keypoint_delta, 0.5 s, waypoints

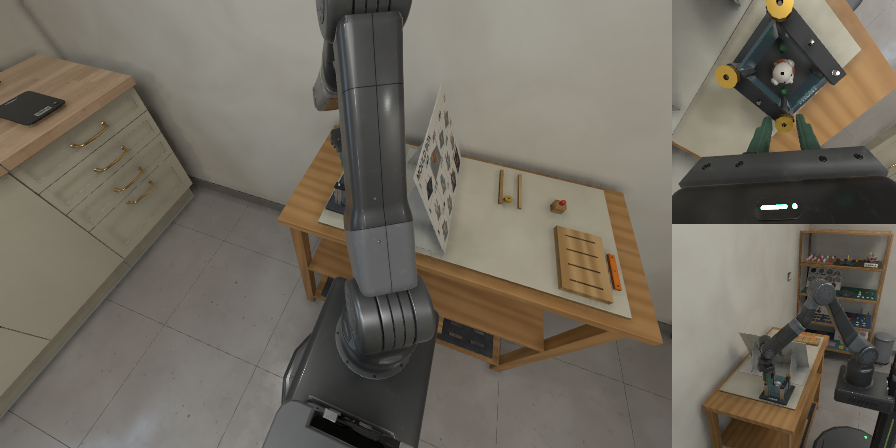R 45 606 653, 0 100 0, -90 0 -44, 34. Base. Camera 728, 0 82 57, 100 0 0

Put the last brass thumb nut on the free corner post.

R526417496498500514498500488 B500500500
